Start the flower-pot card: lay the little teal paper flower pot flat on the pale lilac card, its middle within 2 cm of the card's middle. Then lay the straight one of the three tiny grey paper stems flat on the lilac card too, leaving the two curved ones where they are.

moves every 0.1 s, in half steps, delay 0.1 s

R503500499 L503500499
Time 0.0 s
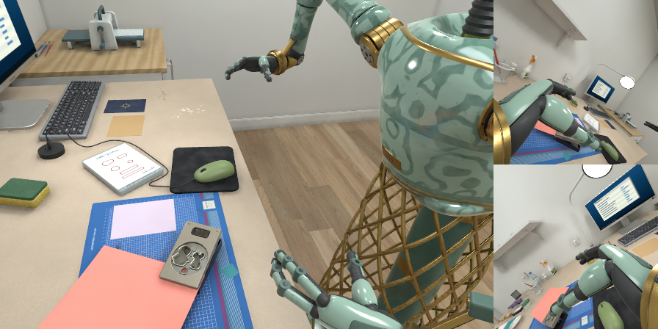C535 R506573447480511403402498519081t513490603i518589604m503590605e546521471 L525581318480508598597516519081t513510603i518411604m503411605e587540281

Rm500499500
Ri498500500m500484499
Ri496500500m500463488
Ri496500500m501454468
Ri497500500m502466463
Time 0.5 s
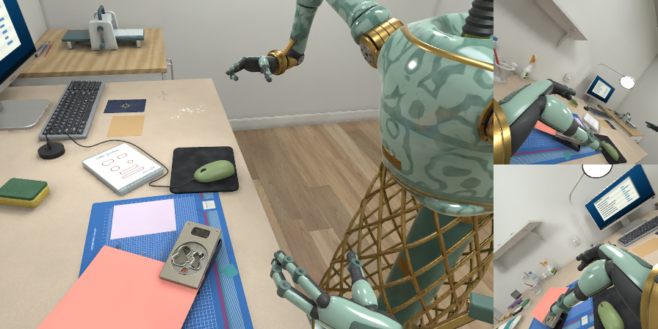C535 R506573447481511403402498519073t513490603i515589604m503561599e546521471 L525581318480508598597516519081t513510603i518411604m503411605e587540281

hold
hold
Rm500499494
Rt500501500
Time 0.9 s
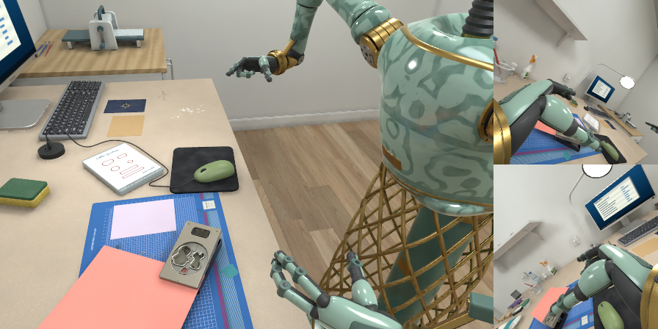C535 R506573447481511403402498519061t513490603i513589604m505537566e546521471 L525581318480508598597516519081t513510603i518411604m503411605e587540281

R502502492504496502500t500508501i500492501
R501508479509492504500t500511498i500489497
R500514462517488506500t500513492i500486490
R500518449523482508500t500513487i500488487
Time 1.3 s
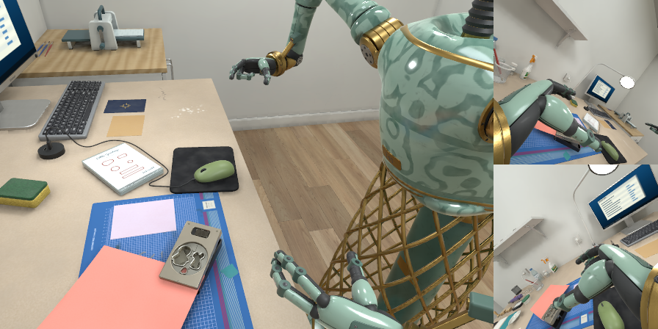C535 R506574444484516403401495515045t513499603i513578603m505537563e546521471 L525581318480508598597516519081t513510603i518411604m503411605e587540281

R499522442526478510500t500510489i500490491
R499522442528478511500t500506495i500497498
R501522443526480510500t500505499i501496499m500500498 L504498502
R501520443527480508500t500501499m500500499 L504498502
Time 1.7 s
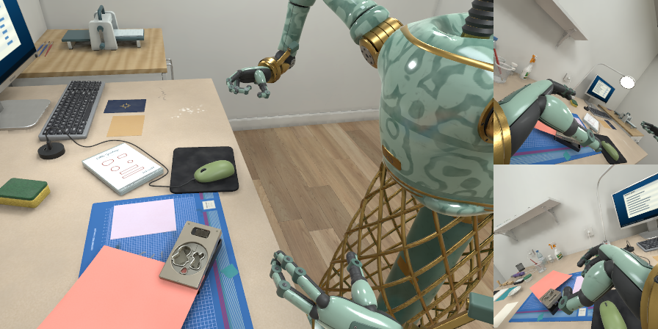C535 R505580431498535406401486497028t513511592i513567593m505537563e542520467 L525581318480508598597516519081t513510603i518411604m503411605e587540281

R499520442527480508500t500503499i500498499
R500522440526478510500t500505498i500494498e481494475
R500522440526478510500t501512497i502488496m500500498
R501520443526480510500t500501499i500497499m500500501
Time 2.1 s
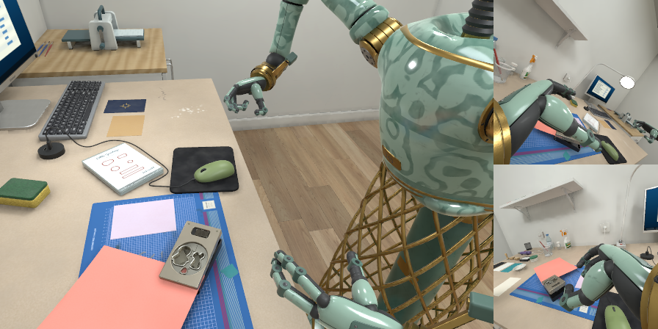C535 R505586418509553416404482478020t513516590i514561591m505537562e538518462 L525581318480508598597516519081t513510603i518411604m503411605e587540281

R501522443526480510500t500497501i499505502
R500522440526480510500t500495501i499507502
R500522440526480510500
R500522440526480510500
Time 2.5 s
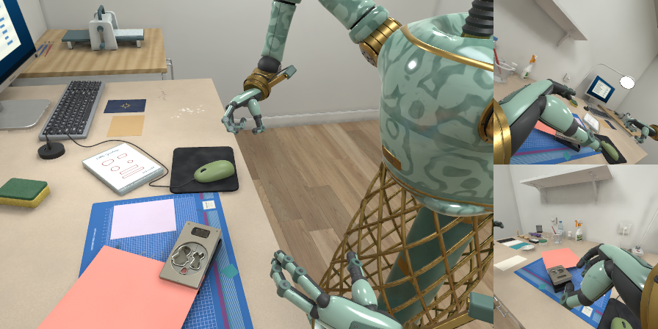C535 R504591405517570431410482459021t514516590i514563591m505536563e533516453 L525581318480508598597516519081t513510603i518411604m503411605e587540281

R500522440526478510500
R501522443526478510500
R501522443526480510500
R501522443526480510500
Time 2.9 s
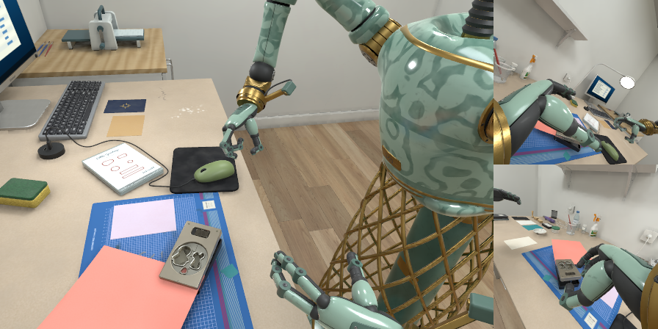C535 R504597392522584450420486442022t514515590i514563591m505536563e528514439 L525581318480508598597516519081t513510603i518411604m503411605e587540281

R502524441524480509500
R502524441524480509500
R502524441526480510500
R502524441525480512500
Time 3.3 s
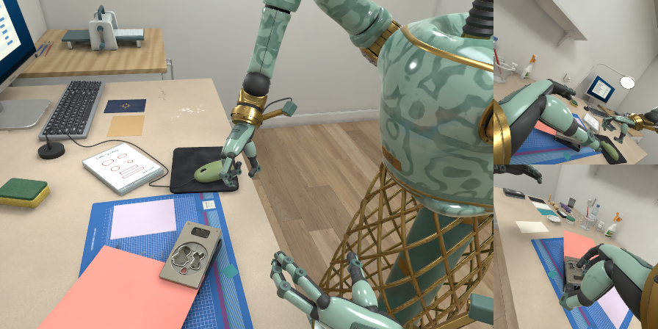C535 R503603378522594472431495428022t514515590i514563591m505536563e527515423 L525581317480508598597516519081t513510603i518411604m503411605e587540281

R502526445518484509500
R502526450509492504500
R501522461
R500518471
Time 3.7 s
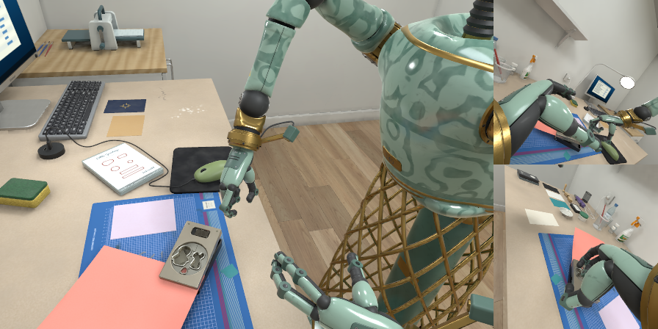C535 R503608367519597486439501421022t514515590i514563591m505536563e528518409 L525581317480508598597516519081t513510603i518411604m503411605e587540281

R501512483
hold
hold
R505500503
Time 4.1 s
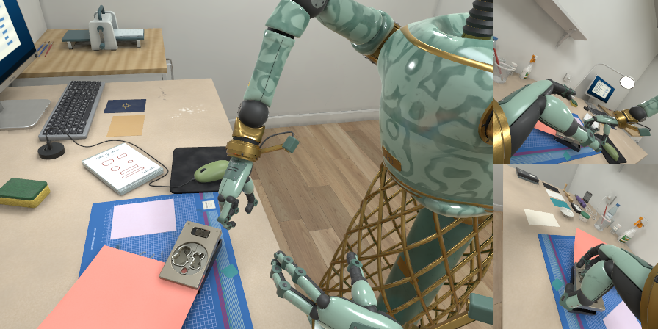C535 R503611363519597486439501421022t514515590i514563591m505536563e528521406 L525581318480508598597516519081t513510603i518411604m503411605e587539281

hold
R503502504 L504500502
R503510504e497514501 L504508502e493512501
R503524504e498528499 L501522503e495526502
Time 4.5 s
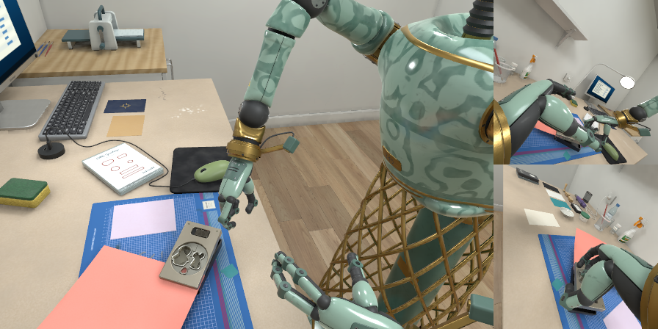C535 R503611363519597486439500421022t514515590i514563591m505536563e528522406 L526581317480508598597516519081t513510603i518411604m503411605e587540281

R504538502e498542499 L501536503e493538501
R504550502e496552498 L503548504e488546501
R504550502e496554498 L503550504e488548501
R503546504e498548499 L501544503e493546501
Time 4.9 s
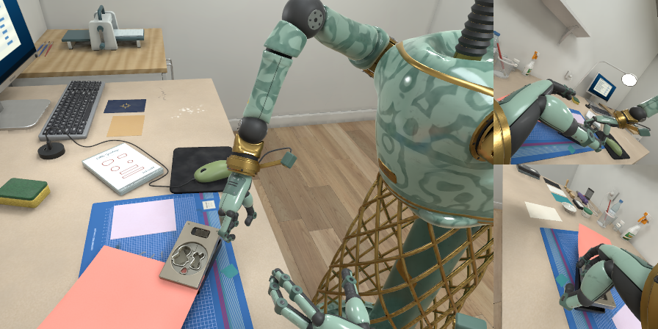C535 R503621363519597486439501421022t514515590i514563591m505536563e527530406 L525591318480508598597515519081t513510603i518411604m503411605e587547281

R505542504e498546499 L503540504e496544500
R505540503e497544501 L504538502e496542500
R504536502e497542501 L504534502e496538500
R504536502e497542501 L503534504e495538502
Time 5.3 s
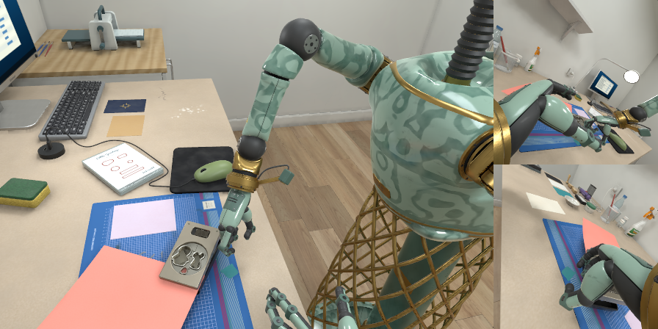C535 R503630363519597486439500421022t514515590i514563591m505536563e527539405 L525600317480508598597516519081t513510603i518411604m503411605e586557281

R503532504e499538502 L503530504e497536501
R503522504e500528504 L501520503e502528501
hold
hold
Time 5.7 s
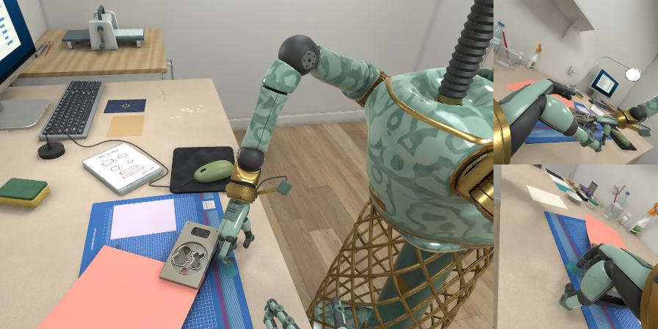C535 R503636363519597486439500421022t514515590i514563591m505536563e528546406 L525606317480508598597516519081t513510603i518411604m503411605e587564281

hold
hold
hold
R499506488
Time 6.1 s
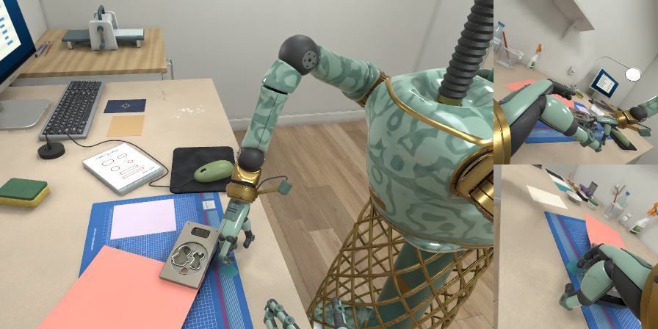C535 R503636363519597486439500421022t514515590i514563591m505536563e528546406 L525606318480508598597516519081t513510603i518411604m503411605e587565281

R493512477
R490514475
R489514477
R489512486
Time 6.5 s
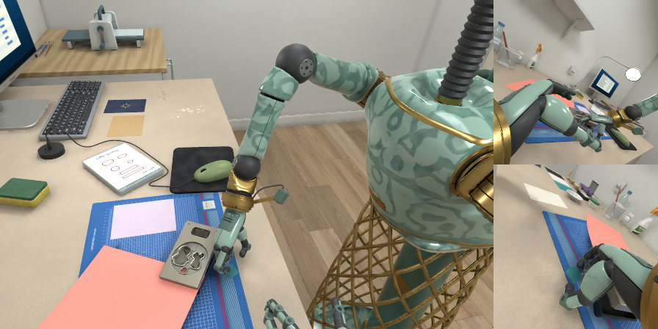C535 R501638358519597486439501421022t514515590i514563591m505536563e526550405 L525606317480508598597516519081t513510603i518411604m503411605e587565281

R491510496
R497508501
R504508502
R504508502
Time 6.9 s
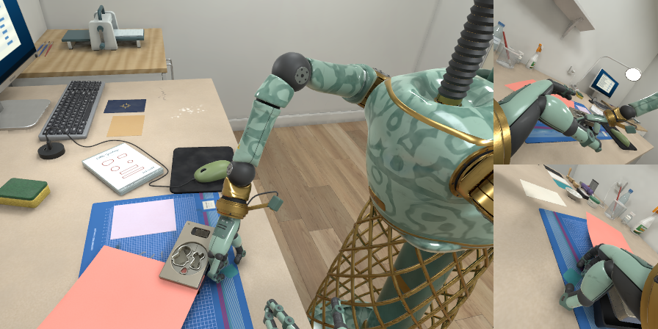C535 R498640356519597486439501421022t514515590i514563591m505536563e525554405 L525606318480508598597516519081t513510603i518411604m503411605e587565281

R505508504 L504498502
R505506504
hold
Ri499500501
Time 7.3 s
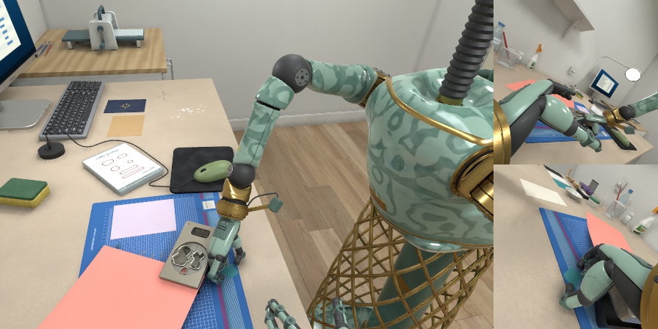C535 R498641356519597485439500421022t514516590i514563591m505536563e525555404 L526606317480508598597516519081t513510603i518411604m503411605e587565281

hold
Rt500503501i500496501
Rt500504501
Ri500495500
Rt500504500i500495500
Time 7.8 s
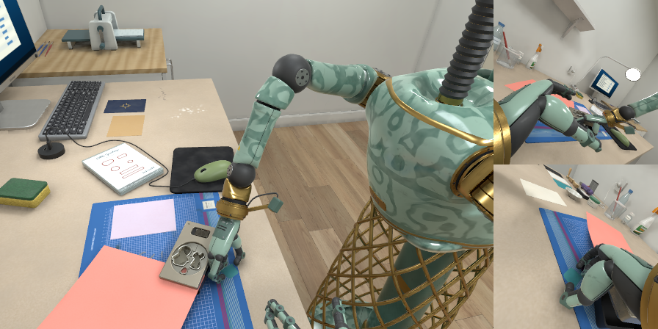C535 R498641356519597485439500421019t514517590i514560591m505536563e525555404 L526606317480508598597516519081t513510603i518411604m503411605e587565281

Ri501495500
Ri501495500
R504504502t500503501i500496501
Rt499500500i500499500
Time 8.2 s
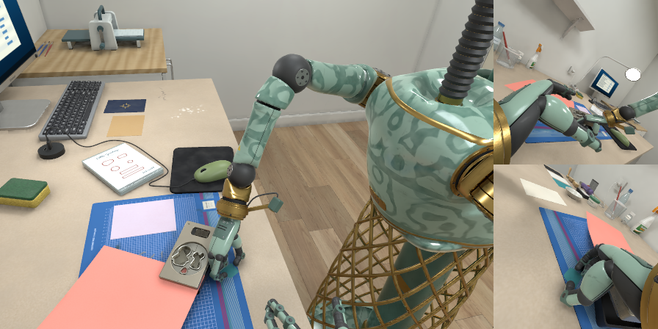C535 R498641356519597486438500421014t514519590i515556591m505536563e525555404 L525606318480508598597516519081t513510603i518411604m503411605e587565281

Rm500500498
Rt500501499m500500497
hold
Rm500500498
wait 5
R505500503
R505496503
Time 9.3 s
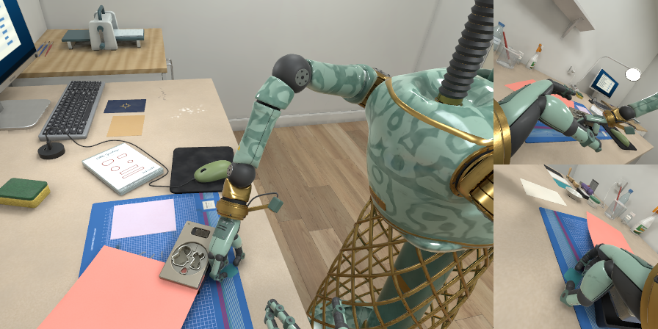C535 R498641356519597486439500421014t514519590i515556591m505537559e525555404 L525606317480508598597516519081t513510603i518411604m503411605e587565281

R504490502i500498499m500500499
R505476504
R506462505
R506446507
